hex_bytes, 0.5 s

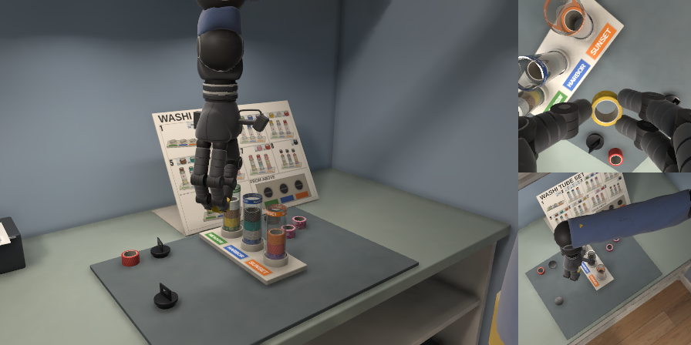R -68 280 766, -1 100 1, -33 0 -94, 24, tips 0 -24 176, 15 22 177, -15 22 178. Base. Camera 442, 0 29 96, 100 -1 0

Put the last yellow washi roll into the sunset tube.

C205EB7BF8037FF767F128007F180580080080080080C801800801802
